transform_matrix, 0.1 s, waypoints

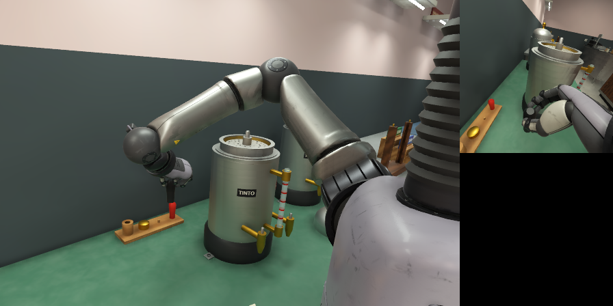R 457 -355 236, 40 -45 -80, -75 -66 0, 18, tips 12 22 105, 21 52 106, 5 53 105, -9 36 47. Base. Camera 194 276 525, 18 -94 -29, -97 -21 7
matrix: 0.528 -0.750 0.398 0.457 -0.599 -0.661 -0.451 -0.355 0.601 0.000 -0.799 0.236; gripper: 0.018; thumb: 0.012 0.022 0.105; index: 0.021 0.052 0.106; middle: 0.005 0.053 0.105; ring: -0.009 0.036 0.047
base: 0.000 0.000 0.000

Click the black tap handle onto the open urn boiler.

matrix: 0.529 -0.750 0.398 0.458 -0.599 -0.662 -0.451 -0.355 0.601 0.000 -0.799 0.235; gripper: 0.004; thumb: 0.014 0.032 0.102; index: 0.019 0.045 0.104; middle: 0.005 0.050 0.103
base: -0.015 0.017 -0.044
